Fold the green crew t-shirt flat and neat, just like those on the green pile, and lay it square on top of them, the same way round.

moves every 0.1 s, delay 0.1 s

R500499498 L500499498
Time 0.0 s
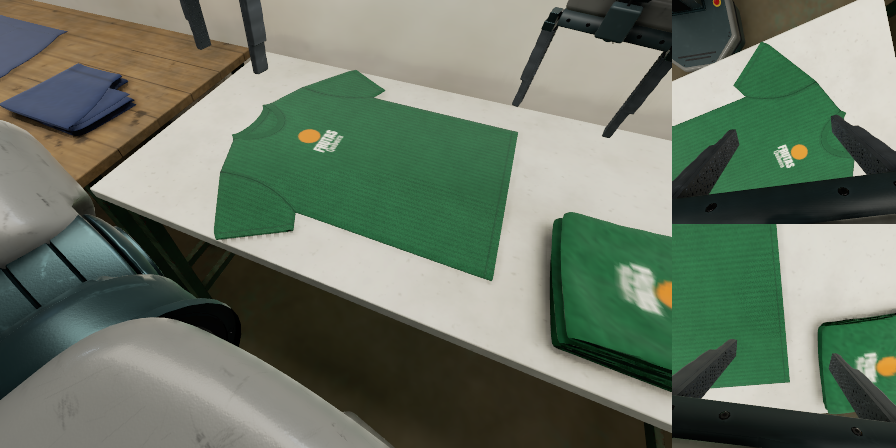C552 R589583364500600500579500439128e605533282 L454569386500600500421500561128e385504334 E537552

E490501
E466502
E432505
E400507
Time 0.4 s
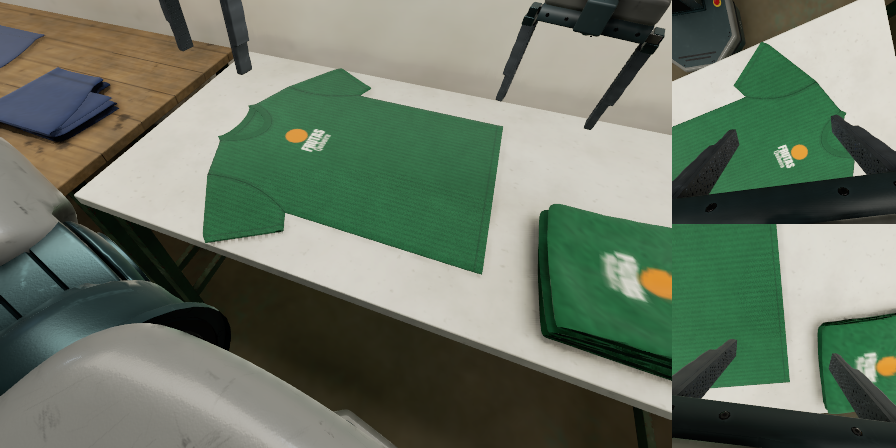C552 R572583373500600500586500449128e598533294 L436569380500600500414500551128e374504321 E531552

E378509
E372509
E383508
E409506
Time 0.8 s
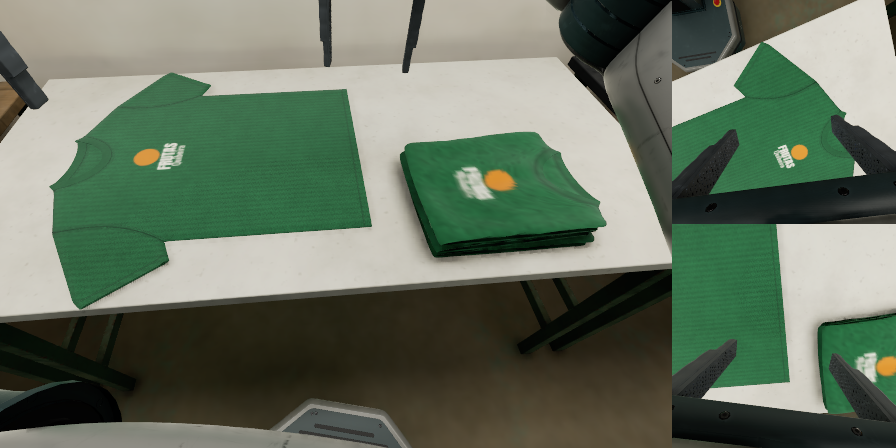C555 R490582392500600500600500498128e552532336 L368568330500600500400500502128e344503248 E501554

E445504
hold
hold
hold
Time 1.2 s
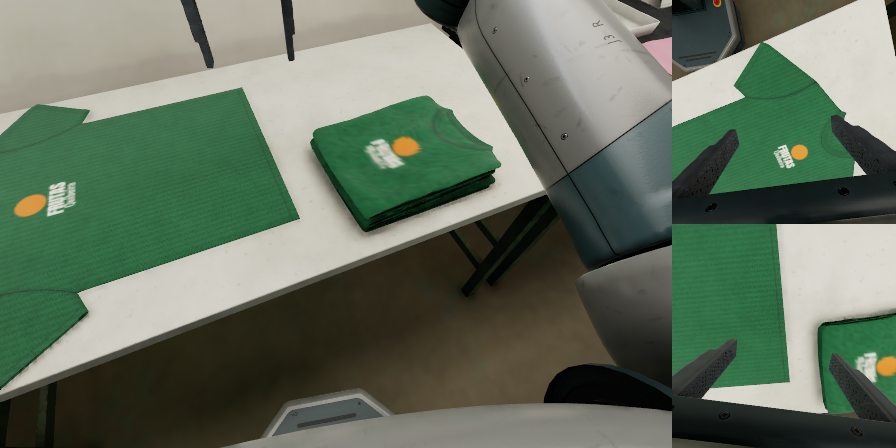C555 R459582388500600500599500517128e531532345 L352568304500600500401500483128e343502219 E490555

hold
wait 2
B500501501
B501507504
B502518511
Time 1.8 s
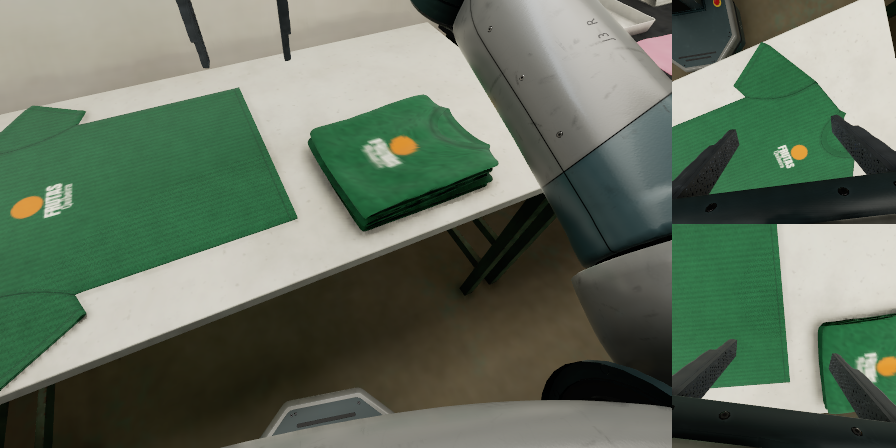C555 R459581388500600500599500517128e529532345 L351567304500600500401500483128e342502219 E490555

B503531518
B504542524
B505551529
B505556533
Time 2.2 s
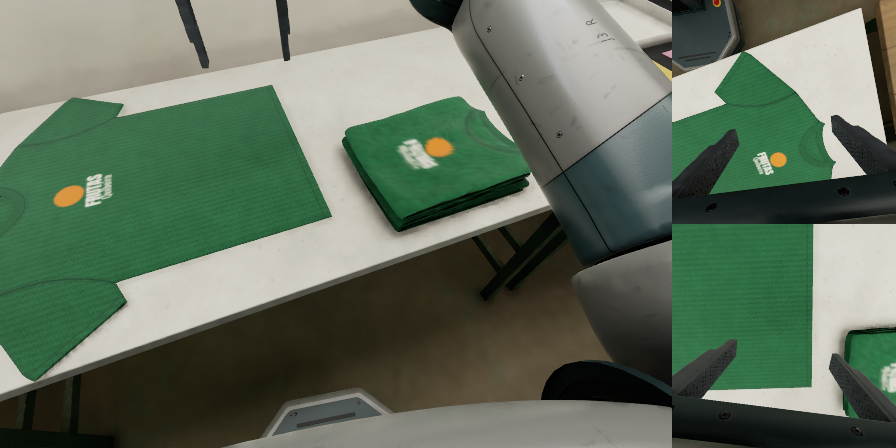C555 R458582388500600500599500517128e529532344 L351568304500600500401500483128e342503218 E490555

B505558535
B504558535
B504555533
B504549529
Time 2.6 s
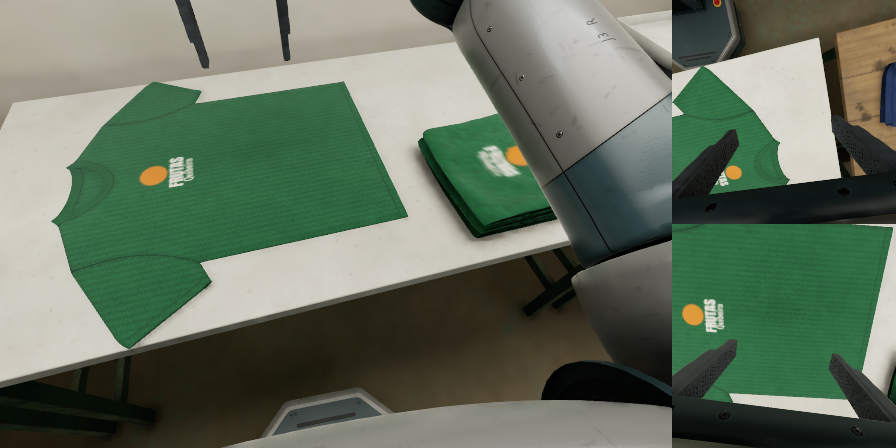C555 R459582388501600500599499517128e531532345 L351568304500600500401500483128e343503218 E490555

B504541524
B503531518
B502519511
hold
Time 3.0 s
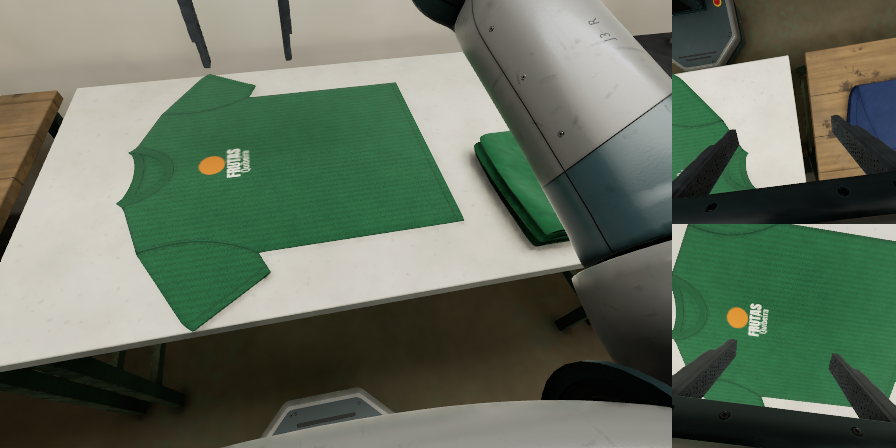C555 R460582388501600500599499517128e533532345 L352568304501600500401501483128e345502219 E490555

hold
hold
L500499499
hold
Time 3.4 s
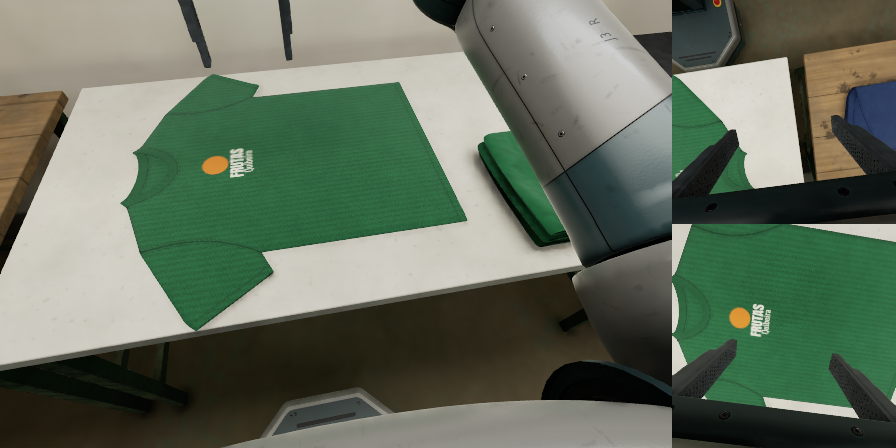C555 R459581388500600500599500517128e530532345 L351567304500600500401500483128e342502219 E490555

hold
hold
hold
hold
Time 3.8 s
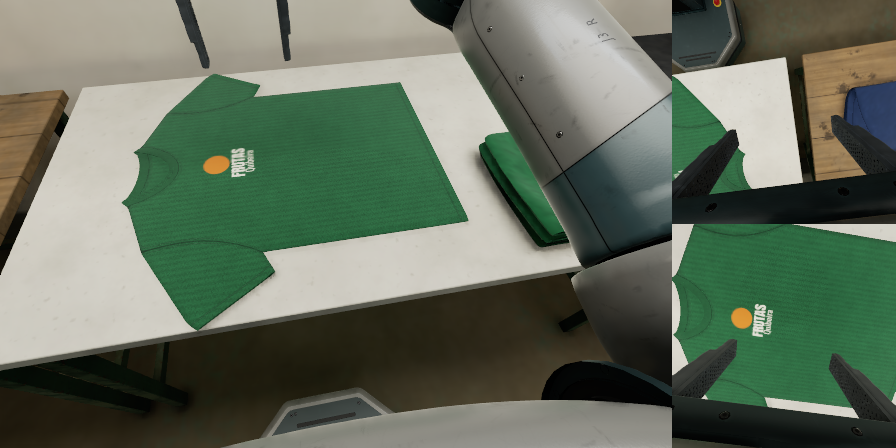C555 R459582388500600500599500517128e531532345 L351568304500600500401500483128e343502219 E490555

hold
hold
hold
E510493
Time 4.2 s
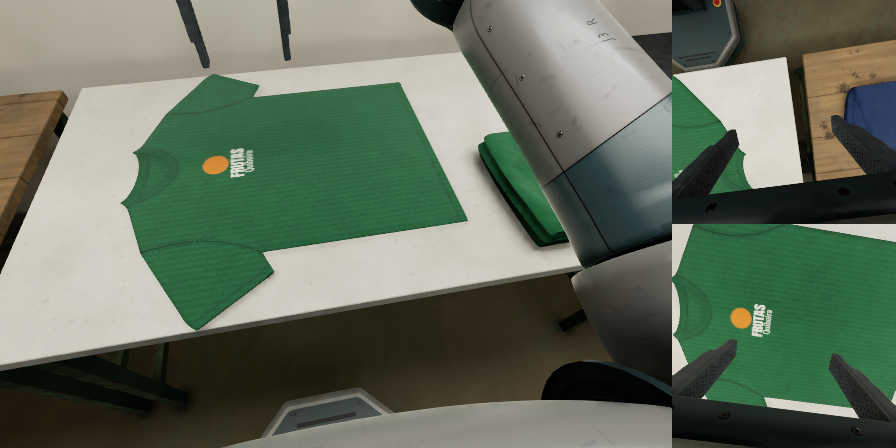C555 R459582388500600500599500517128e530532345 L351568304500600500401500483128e343502219 E490555

R502499499 E527481
E542471
E540472
hold
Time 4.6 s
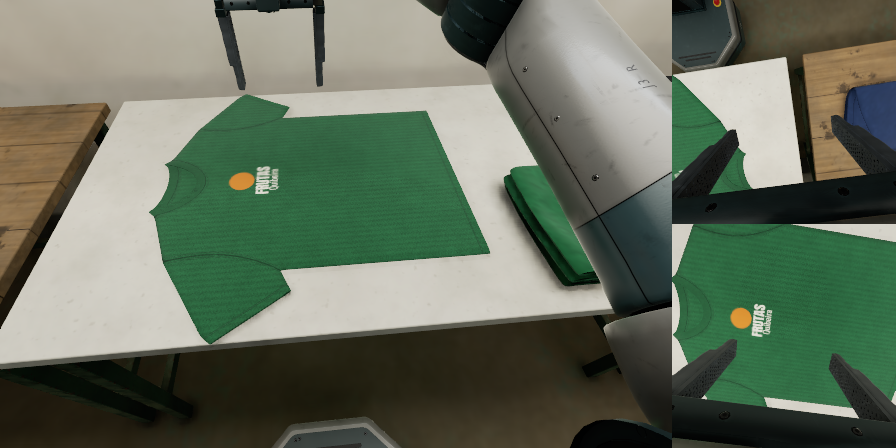C550 R481584391500600500600500504128e546534338 L363570322500600500400500496128e343504238 E498550

hold
hold
hold
hold
hold
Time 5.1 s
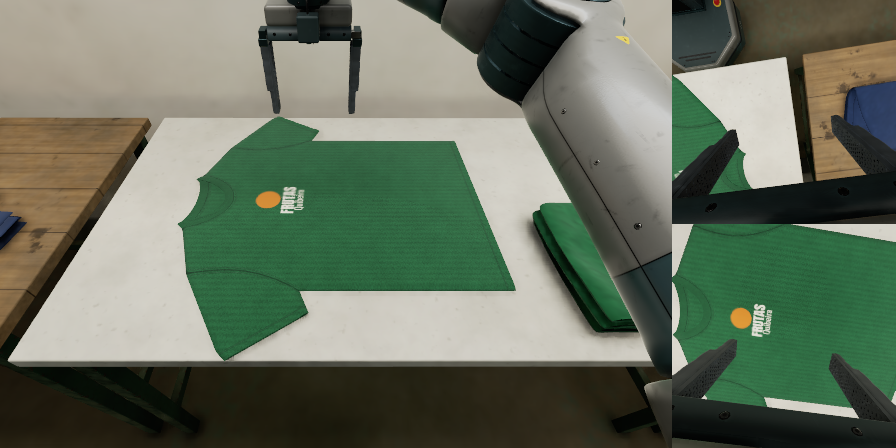C548 R487584391500600500600500500128e550534336 L367570327500600500400500500128e344505244 E500548

hold
R506501497500502500460
R511503494500505500460
R518507492500509500460
R525510490500512500462
R532513487500515500500
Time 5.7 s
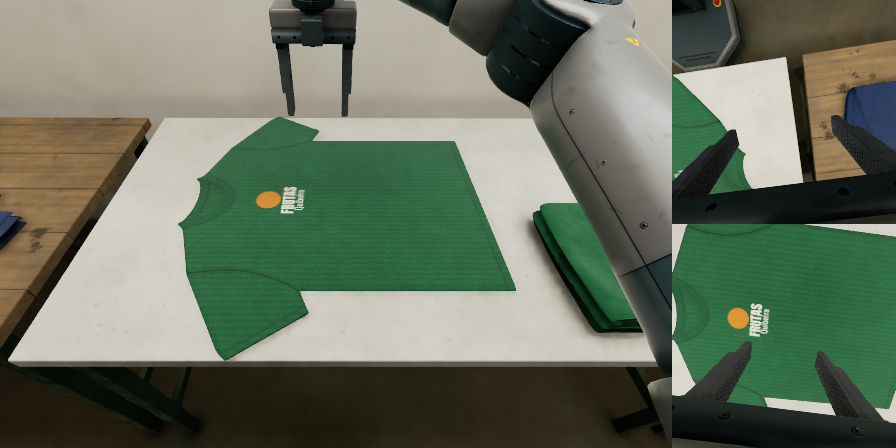C548 R491586389501600500600499493074e557536336 L367570327500600500400500500128e344505244 E500548

R537516484500518501500
R542519482500521501500
R546521480500523500500
R548521479499523500500
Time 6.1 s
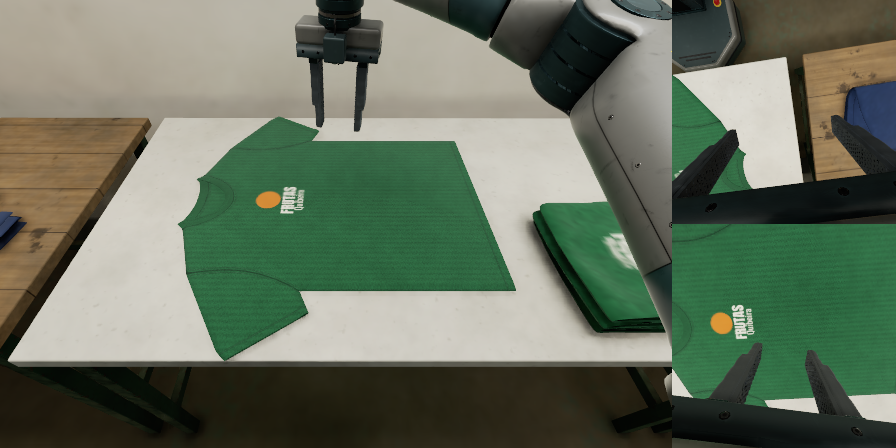C548 R502592385500600501596500473060e573540336 L367570327500600500400500500128e343505244 E500548

R549521479499524500500
R549522479499524500500
R549522479499524500500
R549522480499524500500
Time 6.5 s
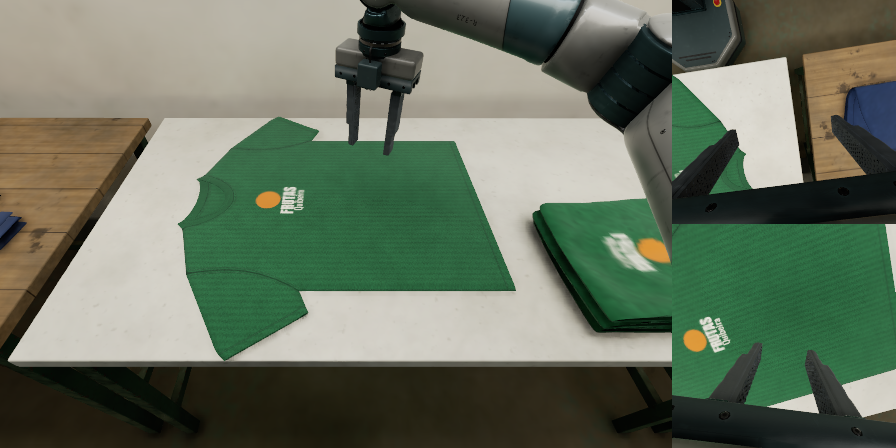C548 R518599378500600500586500448060e591545332 L367570327500600500400500500128e343505244 E500548

R549522480499524501500
R549522480500524500500
R549521479500524500500
R549522479500524500500
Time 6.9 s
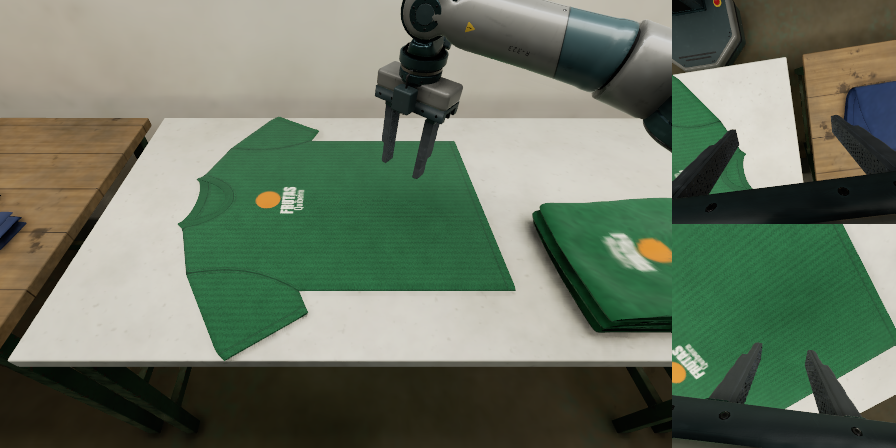C548 R533606372500600500568500427060e607549326 L366570327500600500400500500128e343505244 E500548

R549522479499524500500
R549522480499524500500
R549522479499524500500
R549522479500524500500
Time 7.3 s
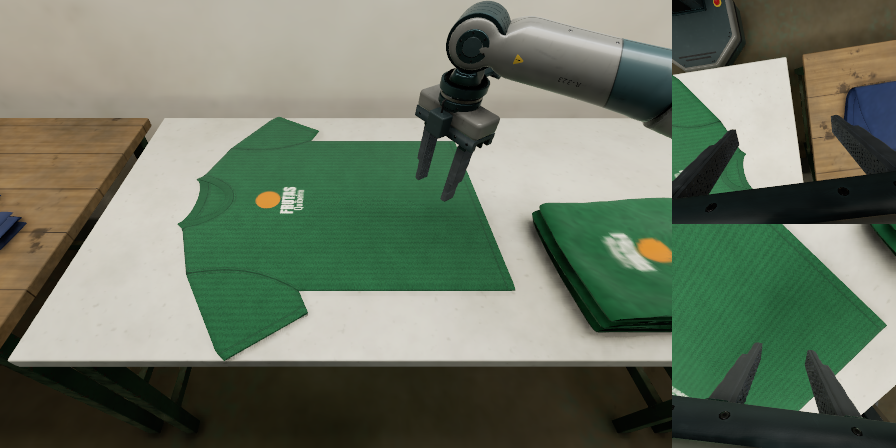C548 R549614366500600500546500411060e621554317 L366570327500600500400500500128e343505245 E500548

R548522480500524500500e539509468
R546521481500523500500
R544519482500522500500
R538517483500519500500
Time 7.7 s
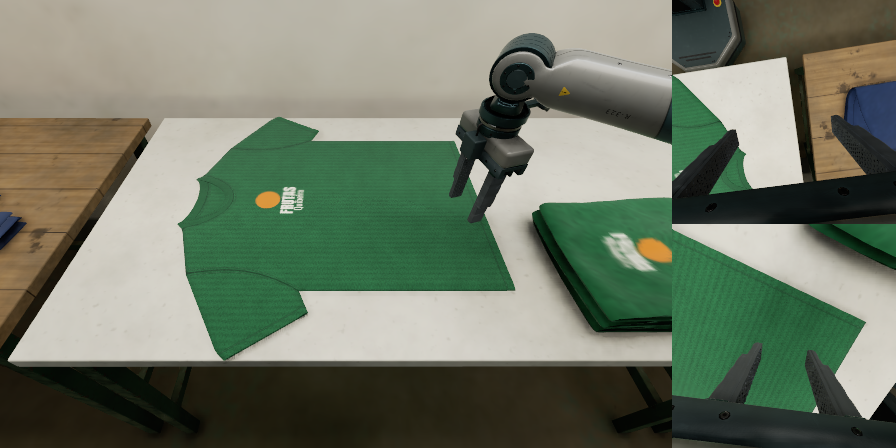C548 R564621360500600500521500402060e633557307 L366570327500600500400500500128e343505245 E500548

R533515485500516500500
R526512488500513500500
R520508492500510500500
R512504495
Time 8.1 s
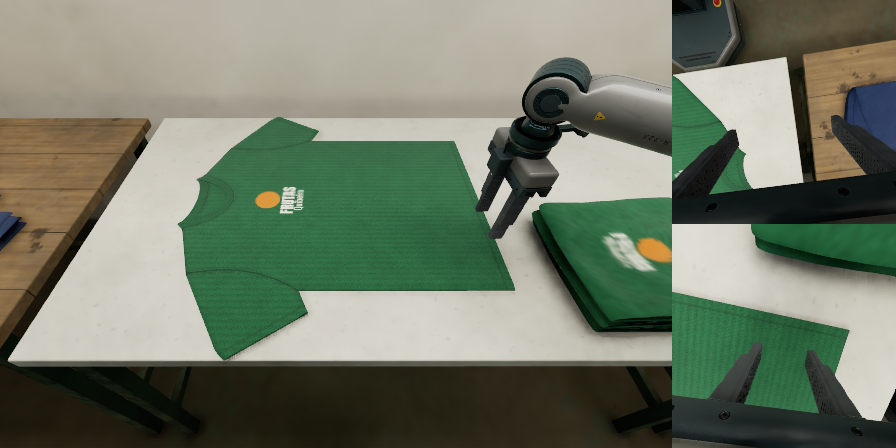C548 R574626355500600500503500400060e639559299 L366570327500600500400500500128e343505245 E500548

R506502497
hold
hold
hold
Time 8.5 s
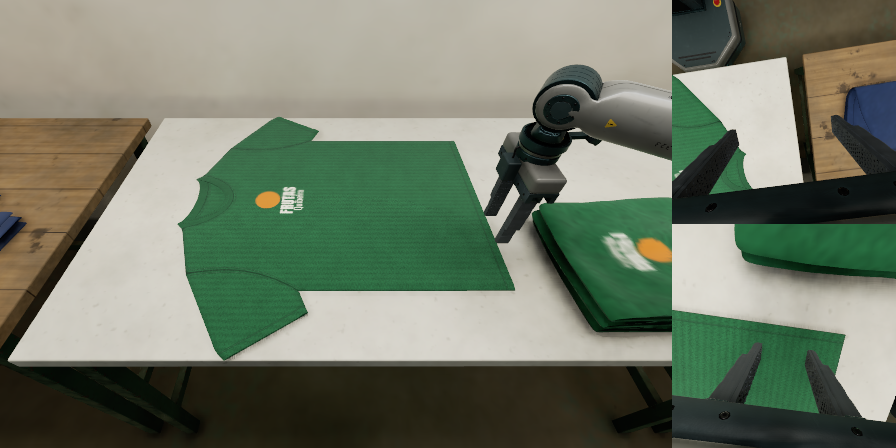C548 R576627355500600500499500400060e640559298 L366570327500600500400500500128e343505245 E500548

hold
hold
hold
R501498498
hold
hold
R500499499
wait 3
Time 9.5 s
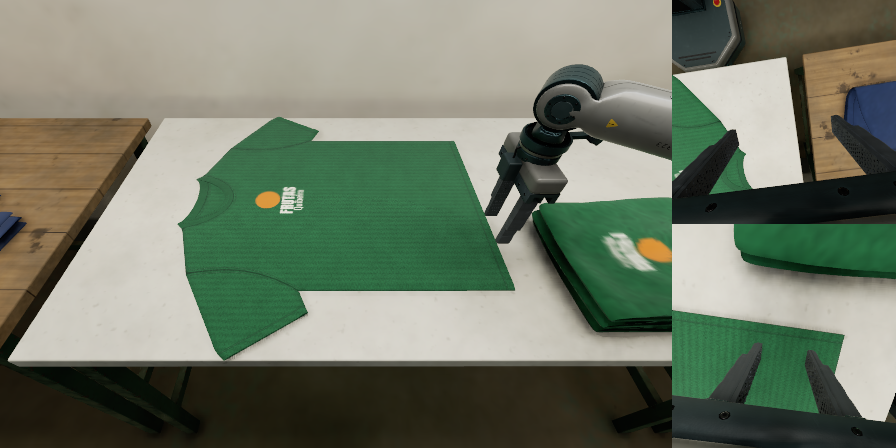C548 R577627354500600500499500400060e640559298 L366570327500600500400500500128e343505245 E500548

L500499498
L498500497
L496502496500500499500
L494504495e496506496
L491506493501500498500e495508493
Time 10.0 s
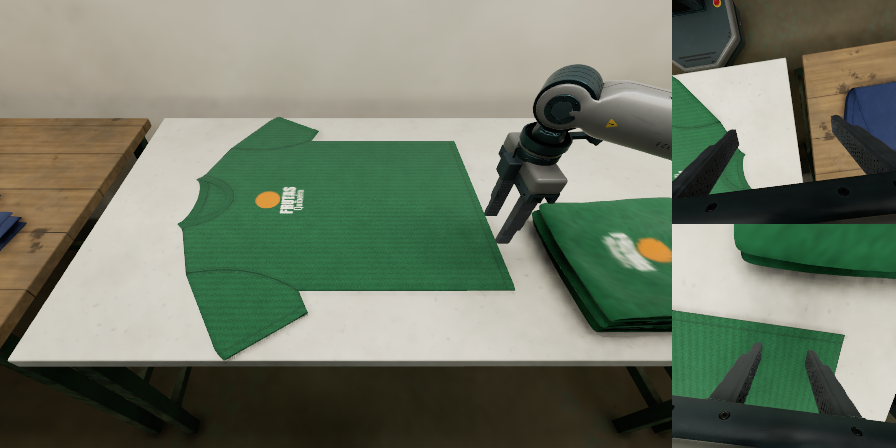C548 R576627354500600500499500400060e640559298 L365571326501600500400501500128e342507244 E500548

L490508492501501498500e494509491
L488510491501501498500e493512489
L488512490501501497500e492515489
L487515489501501497500e491518488
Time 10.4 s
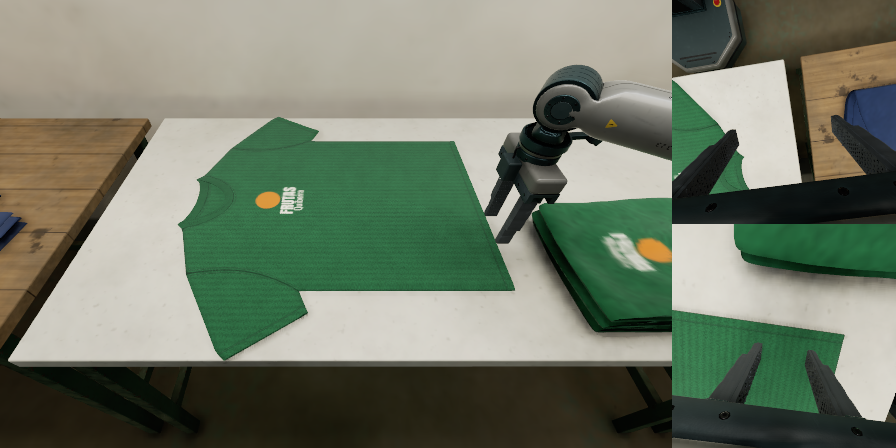C548 R576627354500600500499500400060e640559298 L361575324504600501400504501128e340511240 E500548

L488517489501502496500e490521488
L488520489501503496500e490524488
L490523490501504495500e490526489
L492526490501504495500
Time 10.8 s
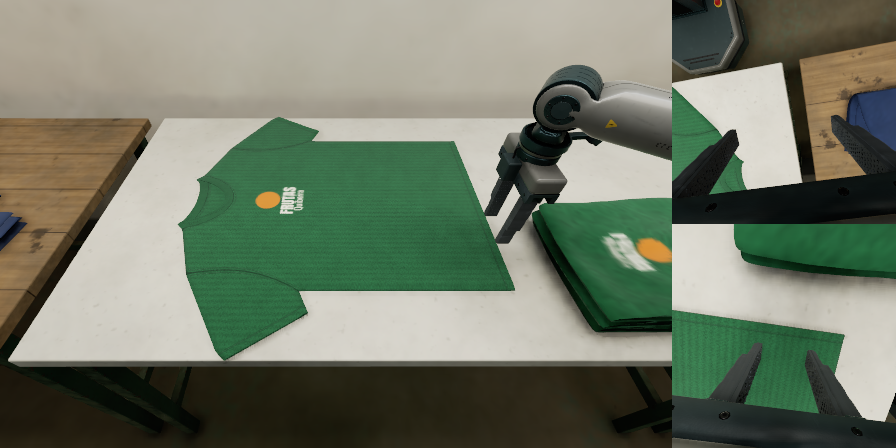C548 R577627354500600500499500400060e641559298 L357581321509600502400509504128e336519235 E500548

L494528491501505495500
L497530493501506495500
L501533495502508494500e490538496
L505535497502509493500e491540500
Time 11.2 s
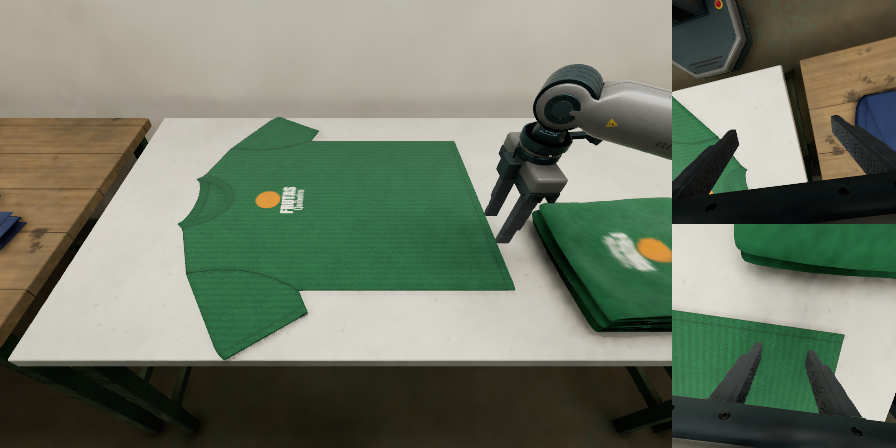C548 R577627355500600500499500400060e641559298 L356591319515599503402515511128e333530233 E500548

L510536500502510493500e492542505
L514536503502511494500e493544508
L519536507502513494500e494546514
L524535510502514494500e496545519
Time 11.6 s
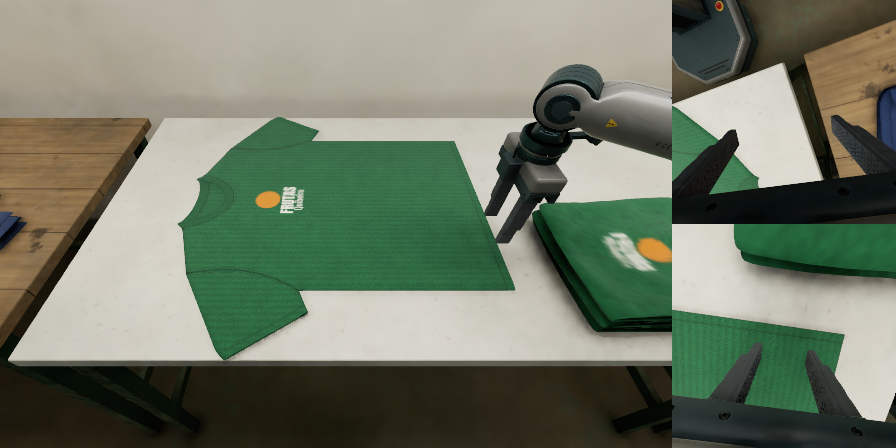C548 R577627355500600500499500400060e641559298 L359603320524597503405522523128e330543234 E500548

L529535513503516494500e498544525
L533533516503517495500e499544527
Re499499502 L537531518504518495500e502541531
L540527520504519496500e504537536
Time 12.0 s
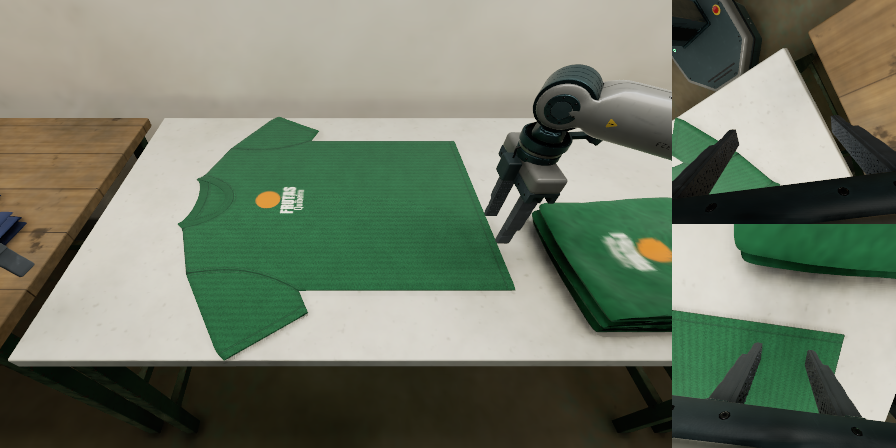C548 R577627354500600500499500400060e641559298 L369615325530595501413527541128e330557241 E500548

L543525521504520497500e506531538
L545521523504521498500e509528544
L546517524505522499500e511522546
L546513524505522500500e512515546
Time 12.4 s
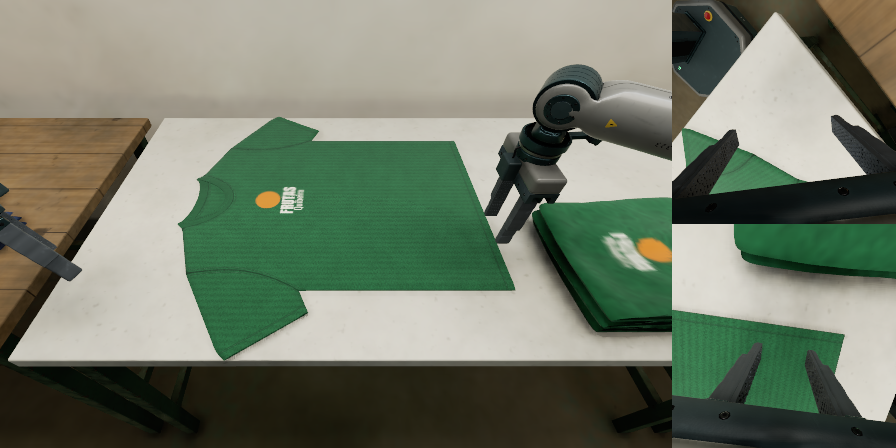C548 R577627354500600500499500400060e641559298 L383622332533594497426528561128e332566254 E500548

L545510523505522501500e514511547
L544507522505522502500e515505547
L543504521505522503500e517501548
L540502521506522504500e518498546
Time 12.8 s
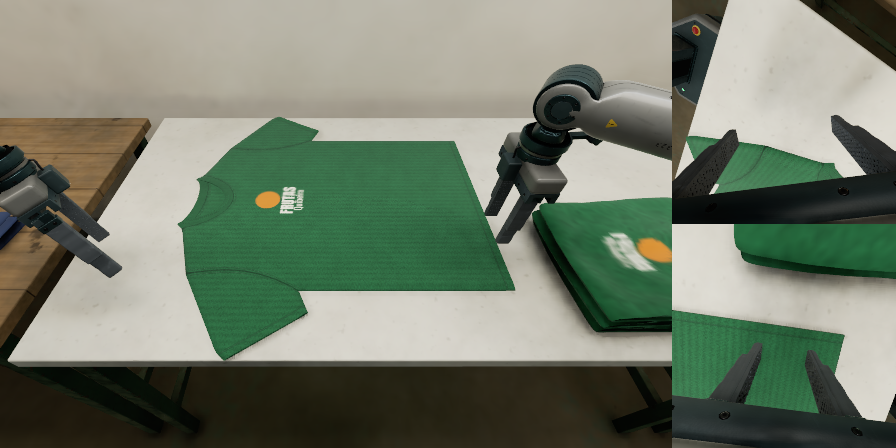C548 R577627354500600500499500400060e641559298 L397625340530595494443523579128e337568269 E500548

L538499519506521505500e518496543
L534498518506521506500e519491542
L531496517505520506500e519487540
L528495516505519507500e518484536
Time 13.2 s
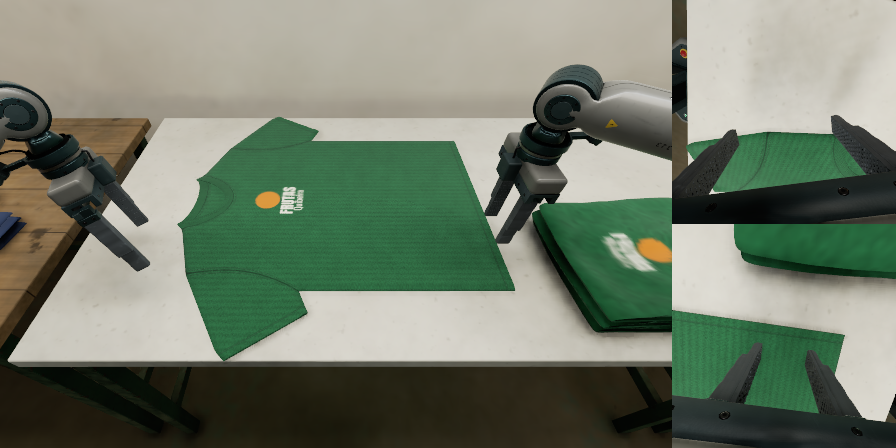C548 R576627354500600500499500400060e640559298 L409625346523597493463515592128e343566282 E500548

L525493515505517507500e518482533
L522493513505516507500e519481532
L518492512505515507500e517481527
L515492511504514507500e517481526
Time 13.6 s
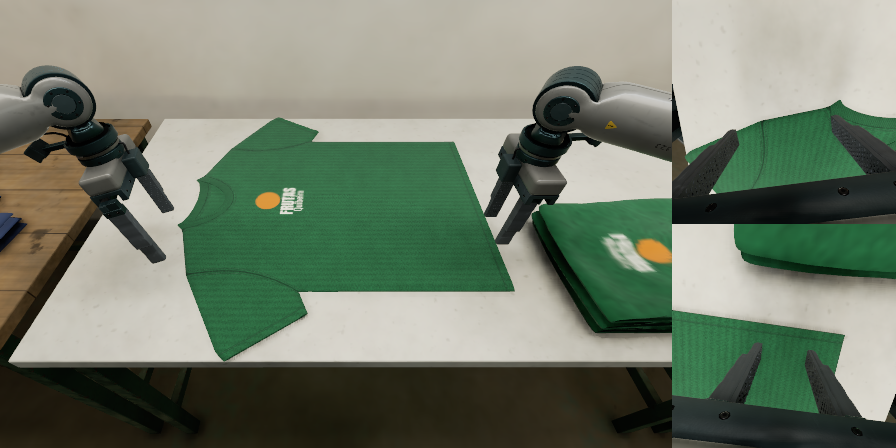C548 R576627354500600500499500400060e640559298 L416624351514599495480508598128e348560292 E500548

L513491510504513507500e516482523
L510493509503511507500
L508493508503510506500e514484517
L506493506503508505500e512484514
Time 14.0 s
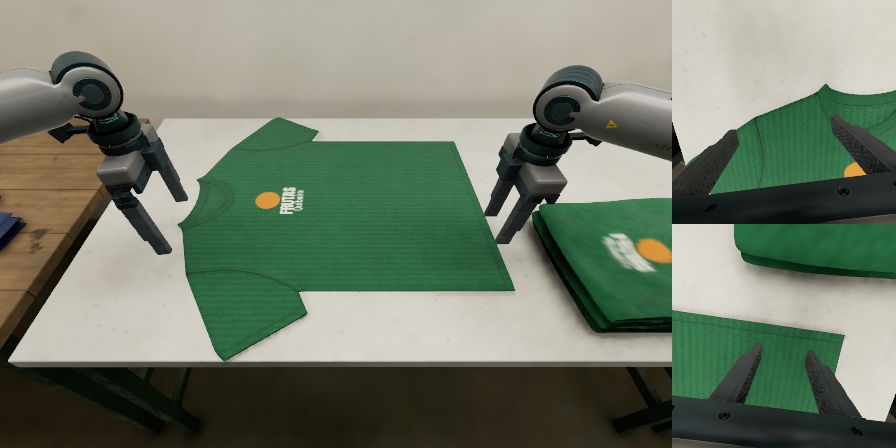C548 R576627354500600500499500400060e640559298 L420622354506600497493503600128e353555298 E500548

L505494505502507505500e509485511
L504494504502505504500e509489510
L503496503501504503500e506492507
hold
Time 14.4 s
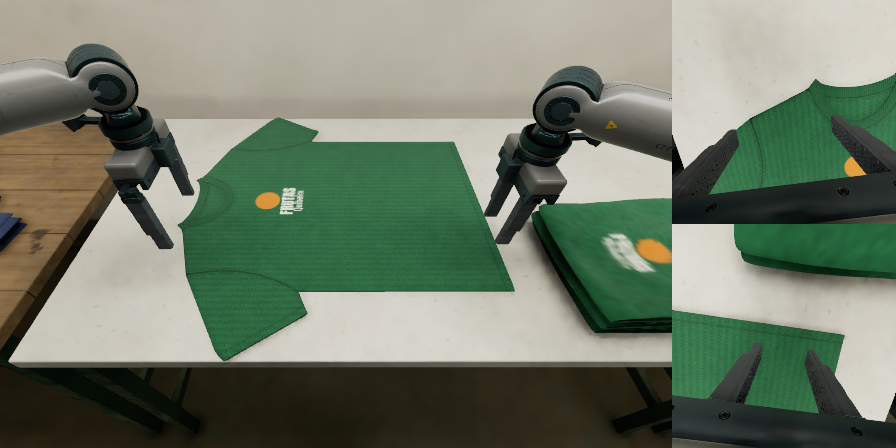C548 R576627354500600500499500400060e640560298 L421620356501600499499501600128e355550301 E500548

hold
L500498499
hold
hold
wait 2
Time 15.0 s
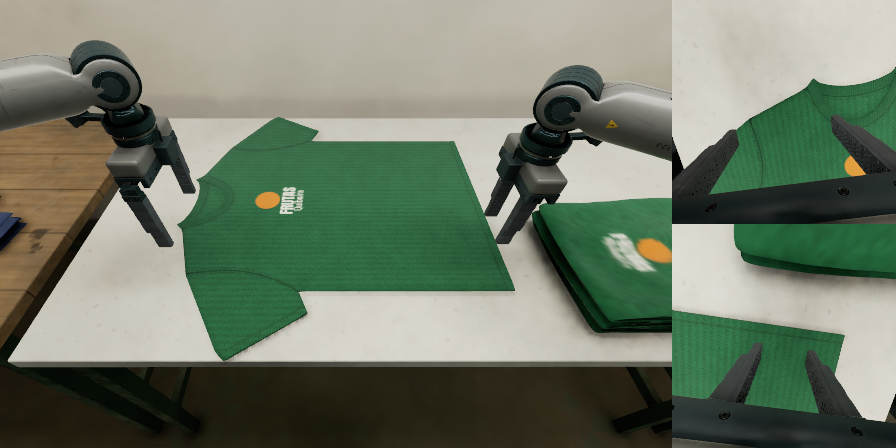C548 R576627354500600500499500400060e640559298 L422620356500600500500500600128e356549302 E500548

hold
hold
L500499498
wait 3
R500502499 L500502499501500500460
R500505499 L500507499501500500460
R500509500 L500514499500501500460
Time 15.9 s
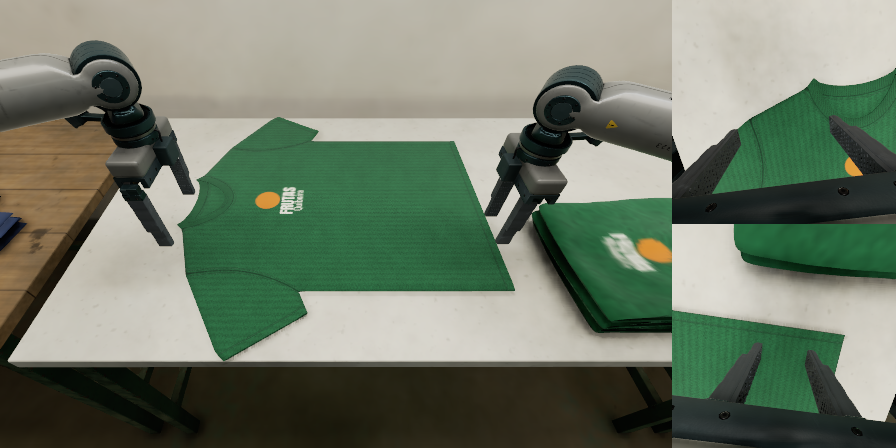C548 R576627354500600500499500400060e640560298 L422620356500600500500500600092e356550302 E500548

R501512500 L500519499500501500472
R501514501 L501522499
R501515500 L501524499
R500515500 L501524499
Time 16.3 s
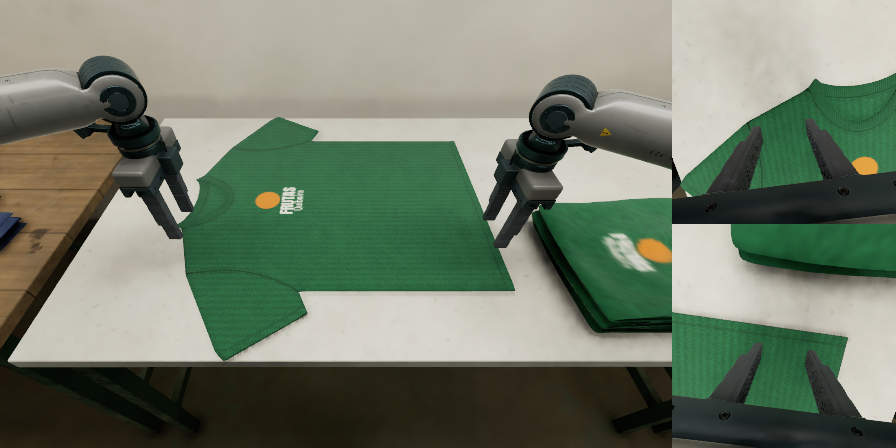C548 R577631355500600500499500400060e640562298 L422626356500600500501500600060e356553302 E500548

R500515500 L500524499
R500515501500500500500 L500524499
R500515501 L501523499
R500513500 L501520499
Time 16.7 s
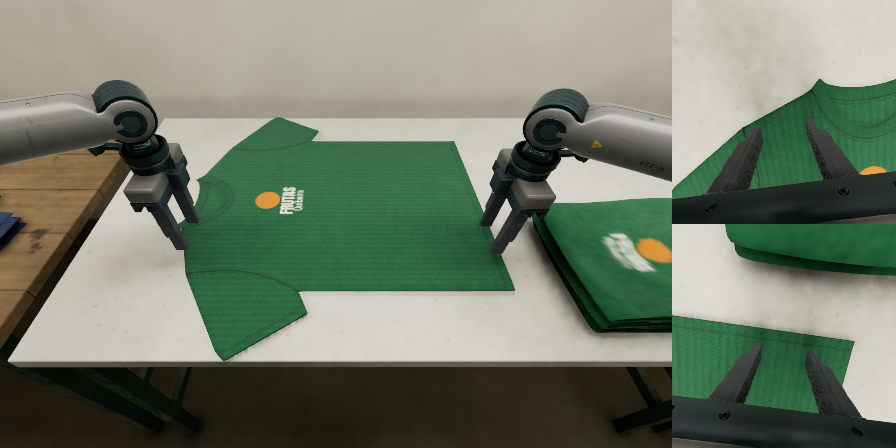C548 R577637355500600500499500400060e640564298 L422635356500600500501500600060e356557302 E500548

R501510500 L500516499
L500510499
hold
R500500499
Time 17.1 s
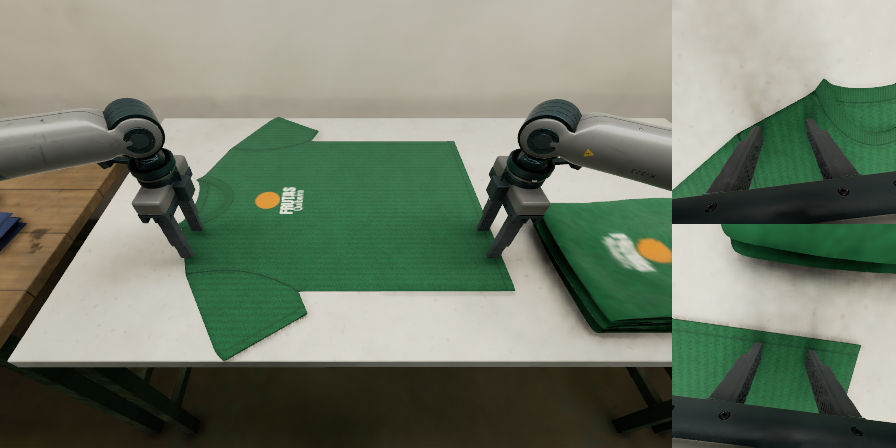C548 R577640355500600500499500400060e640565298 L422640356500600500501500600060e356559303 E500548

hold
hold
R500500499
R500501499 L500501499
R500502499 L500502499
